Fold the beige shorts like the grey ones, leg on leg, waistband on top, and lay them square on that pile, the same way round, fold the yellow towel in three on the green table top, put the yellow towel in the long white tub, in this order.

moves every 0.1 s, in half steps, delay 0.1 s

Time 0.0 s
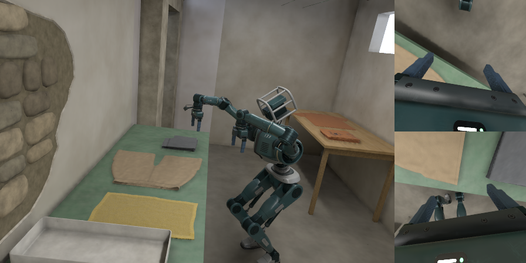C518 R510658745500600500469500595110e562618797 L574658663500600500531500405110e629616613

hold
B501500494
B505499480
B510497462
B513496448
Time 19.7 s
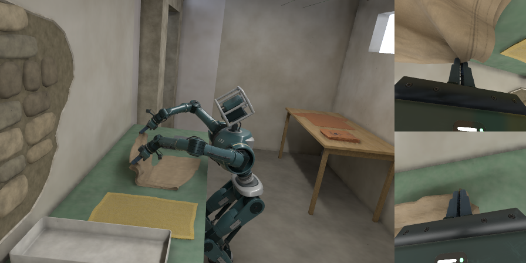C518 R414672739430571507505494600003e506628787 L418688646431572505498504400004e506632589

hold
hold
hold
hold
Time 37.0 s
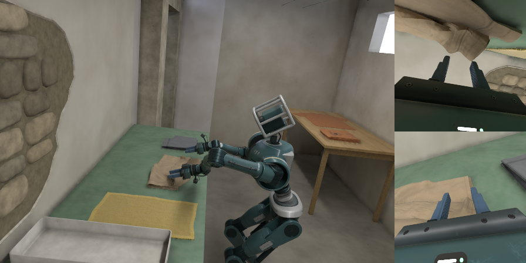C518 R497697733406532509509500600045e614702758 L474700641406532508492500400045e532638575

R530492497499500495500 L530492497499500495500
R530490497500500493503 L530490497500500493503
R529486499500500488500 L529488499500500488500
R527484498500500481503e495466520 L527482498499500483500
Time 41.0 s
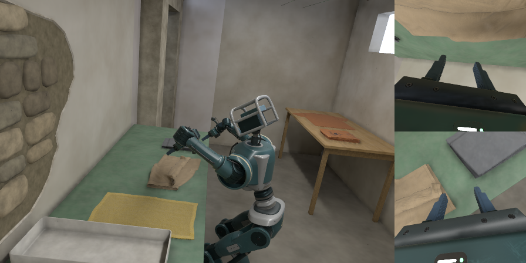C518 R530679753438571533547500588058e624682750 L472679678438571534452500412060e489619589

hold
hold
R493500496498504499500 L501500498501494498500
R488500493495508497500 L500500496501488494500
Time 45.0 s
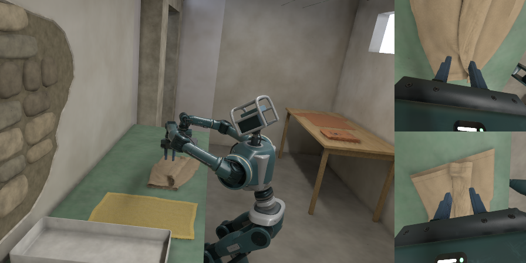C518 R493689728509599505599492485038e562647735 L472689669505600494596494473038e485631598

R492510493490518494500e485506486 L500512500504474489500
R493510496491514495497 L500510500503478490497
R494512494495508497500 L500510500501488494500
R496514495 L500512500501496498500
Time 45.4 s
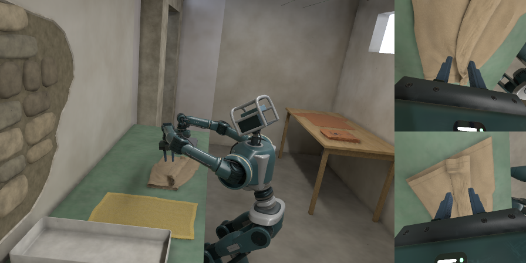C518 R491691727513599497596486474035e558648732 L472691669513599498599486491035e484634597

R496516495 L502514501
R495516497 L502516501
R495516497 L502518501
R495518497 L502518501
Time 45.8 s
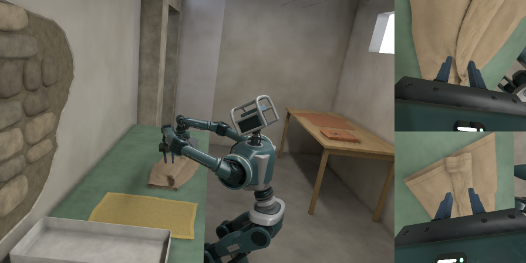C518 R490694726513599496596486474035e557650731 L472694669514599499599486491035e483635597

R498518496 L502518501
R498518496 L502518501
R497518498 L502518501
R497518498 L502518501
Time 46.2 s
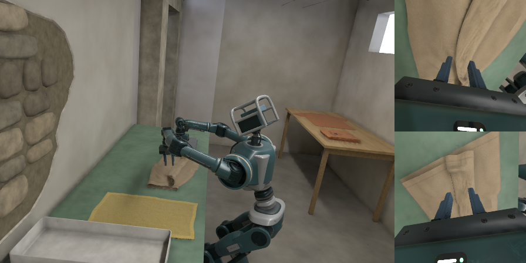C518 R489698725513599496596486474035e557652731 L473698669514599499599486491035e483637597

R498516499 L502516501
R498516499 L501516503
R498516499 L501516503
R498516499 L501516503
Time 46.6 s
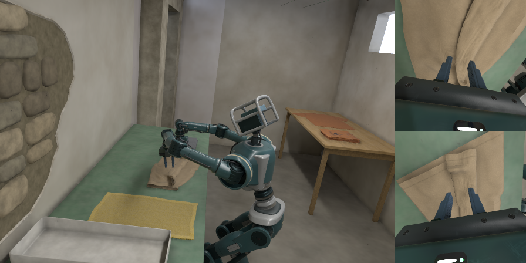C518 R489702725513599496596486474035e556653730 L473701669514599499599486491035e482639597

R500512500 L502514501
R500510500 L502510501
R500506500 L500506500
hold
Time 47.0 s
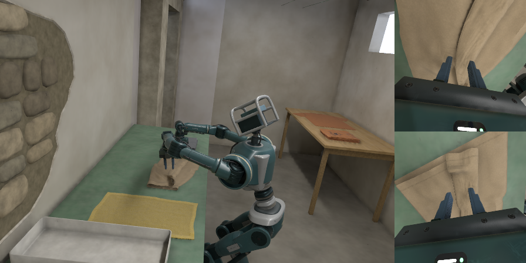C518 R489704725513599496596486474035e556655731 L473704670514599499599486491035e482640597

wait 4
L503498499
hold
hold
hold
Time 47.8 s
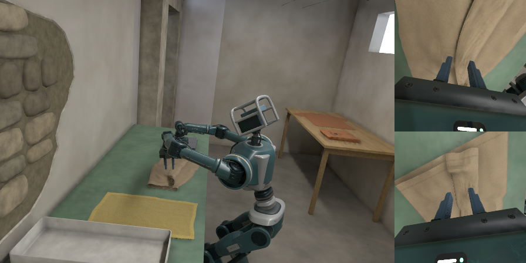C518 R489704725513599496596486474035e556655731 L473704670514599499599486491035e482640597

R500504500 L500504500
R500508500 L500508500
R500512500 L500510500
R500512500 L500512500
R500512500 L500512500
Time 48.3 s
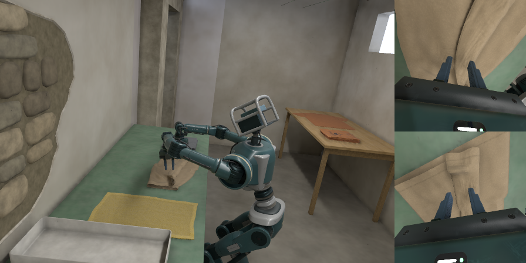C518 R489706725513599496596486474035e556656731 L473705670514599499599486491035e482641597

R500512500 L500512500
R500512500 L499510502
R500510500 L500510500
R498510499 L500510500
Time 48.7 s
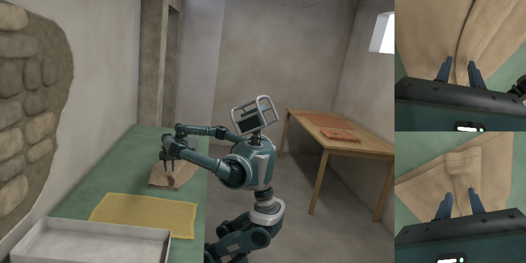C518 R489709725513599496596486474035e556657731 L473708670514599499599486491035e482642598

R498512499 L500512500
R500512500 L500512500501500498500
R500512500 L500512500
R500512500 L500510500
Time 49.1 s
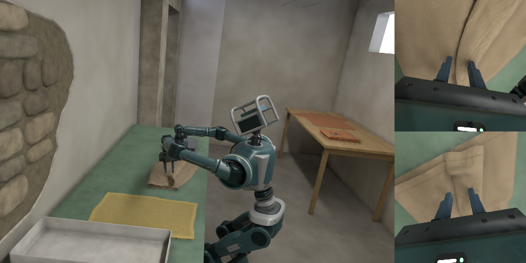C518 R489711725513599496596486474035e556658731 L473710670514599499599486491035e482643598

R500512500 L500510500
R500510500 L500510500
R500508500 L500510500
R500508500 L500510500
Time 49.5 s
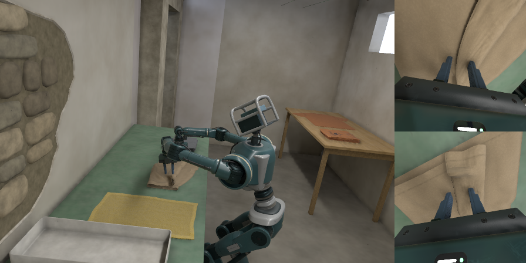C518 R489713725513599496596486474035e556659731 L473713670514599499599486491035e481645598

R500510500 L500510500
R500510500 L500508500
R500508500 L500508500
R500506500 L500508500
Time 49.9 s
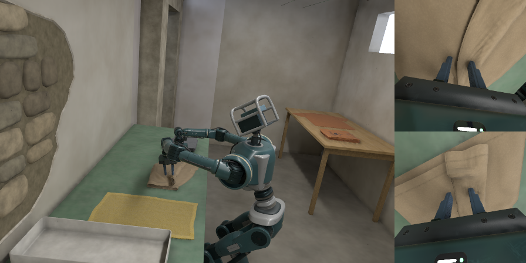C518 R489715725513599497596486474035e556660731 L473714670514599499599486491035e481645598

R500506500 L500508500
R500500500 L500500500
R500498500
hold
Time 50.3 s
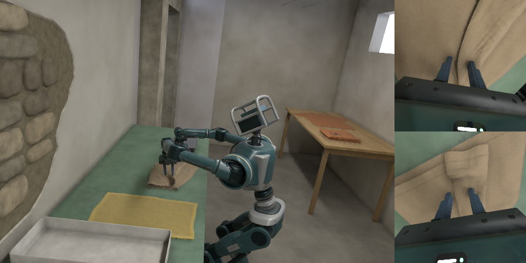C518 R489715725513599497596486474035e556660731 L473714670514599499599486491035e481646598

hold
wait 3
R500500500501500503500 L502500501500500504500
R500502500502500508500 L502500501499500509500
R499502502503500511500 L500500500500500512500
